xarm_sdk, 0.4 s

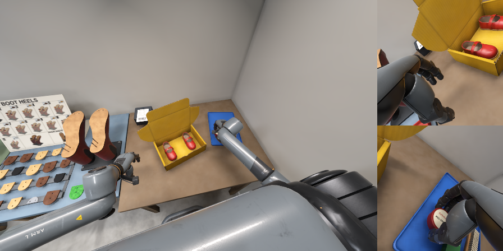R 516 -341 48, 0 0 -100, 98 -22 0, 41, tips 16 16 124, 26 72 125, 6 74 125, -14 67 121. L 391 155 138, 0 1 -100, -98 21 0, 62, tips 17 -8 123, 27 -86 124, 6 -86 125, -16 -87 121. Base. Head -17 52. Camera 122 -23 714, 59 -18 -78, -30 -95 0
right.set_servo_cartesian([515.7, -340.7, 47.6, -180.0, -0.1, 77.5])
right.set_gripper_position(360)
right.move_thumb(16.3, 16.2, 123.7)
right.move_index(25.8, 72.3, 125.0)
right.move_middle(5.6, 74.5, 124.9)
right.move_ring(-14.3, 66.6, 121.1)
left.set_servo_cartesian([391.1, 154.9, 137.6, 180.0, 0.4, -101.9])
left.set_gripper_position(547)
left.move_thumb(17.1, -7.5, 123.3)
left.move_index(27.1, -85.8, 124.4)
left.move_middle(5.6, -86.0, 124.5)
left.move_ring(-16.2, -86.7, 120.8)
base.move(0.0, 0.0, 0.0)
head.move(-17.3, 51.7)

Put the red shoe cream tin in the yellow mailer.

right.set_servo_cartesian([515.6, -340.8, 94.8, -179.9, -0.1, 77.6])
right.set_gripper_position(229)
right.move_thumb(17.6, 27.8, 122.4)
right.move_index(24.9, 65.2, 123.2)
right.move_middle(5.6, 68.8, 123.6)
right.move_ring(-14.5, 66.4, 121.1)
left.set_servo_cartesian([391.0, 155.1, 137.7, 180.0, 0.4, -101.9])
left.move_thumb(17.2, -7.6, 123.4)
left.move_index(26.7, -86.0, 124.4)
left.move_middle(5.6, -86.1, 124.6)
left.move_ring(-16.2, -86.9, 121.1)
head.move(-17.1, 51.6)
